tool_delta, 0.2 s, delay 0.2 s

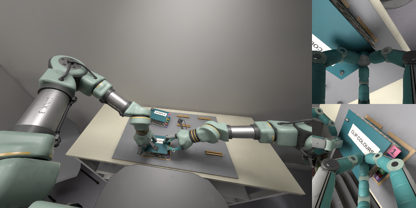R 56 541 283, -76 64 11, 63 77 -9, 5, tips 0 -11 147, 9 5 147, -9 5 147. L -60 549 271, 0 100 0, -32 0 -95, 18, tips 0 18 132, 14 -8 132, -15 -9 132. Base. Camera 630, 0 67 75, 100 0 0

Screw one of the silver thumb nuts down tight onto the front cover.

R500502501500500500505t500500500i502503502m497504502 L500501501500500605486t500495497i493504496m508505494 B500500500
